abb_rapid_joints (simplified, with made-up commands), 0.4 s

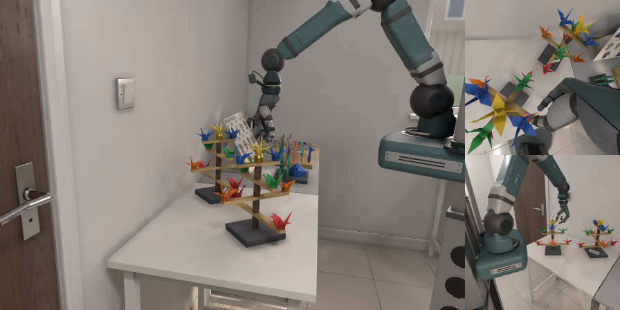R joints -29 24 105 50 58, 454 261 304, -52 29 -80, 71 -38 -60, 5, tips 15 32 125, 16 62 126, 7 43 74. Torso joints 715. Base. Camera -158 1197 506, 61 -76 -23, -77 -64 3
MoveAbsJ [-29.0,24.3,104.6,50.4,57.7], v10, fine, tool0;
g_MoveTo 5.4;
Set_thumb [15.4,32.1,124.9];
Set_index [15.6,61.6,125.9];
Set_middle [6.6,43.5,73.9];
Set_torso [715.5];
Set_base [0.0,0.0,0.0];

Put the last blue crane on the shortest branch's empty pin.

MoveAbsJ [-28.0,23.3,104.9,51.2,57.9], v30, fine, tool0;
g_MoveTo 5.6;
Set_thumb [15.3,32.2,124.9];
Set_index [15.8,62.2,126.0];
Set_middle [6.6,43.5,73.8];
